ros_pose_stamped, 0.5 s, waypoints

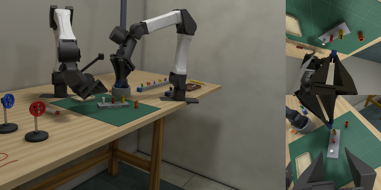R 241 -87 895, -38 58 -72, 85 52 -3, 66. L 196 -10 916, 49 -34 -81, 54 84 -2, 15. Camera 1384 -18 1186, -96 9 -27, 8 100 5
right_pose: {position: {x: 0.2408, y: -0.0865, z: 0.8952}, orientation: {x: -0.460, y: -0.805, z: -0.170, w: 0.332}}
right_gripper: {position: 0.0661}
left_pose: {position: {x: 0.1963, y: -0.0099, z: 0.9164}, orientation: {x: 0.264, y: 0.913, z: -0.099, w: 0.296}}
left_gripper: {position: 0.0151}

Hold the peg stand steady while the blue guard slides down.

right_pose: {position: {x: 0.2281, y: -0.1132, z: 0.8513}, orientation: {x: -0.567, y: -0.757, z: -0.184, w: 0.269}}
right_gripper: {position: 0.0711}
left_pose: {position: {x: 0.1862, y: -0.0117, z: 0.9008}, orientation: {x: 0.120, y: 0.940, z: -0.032, w: 0.318}}
left_gripper: {position: 0.0129}
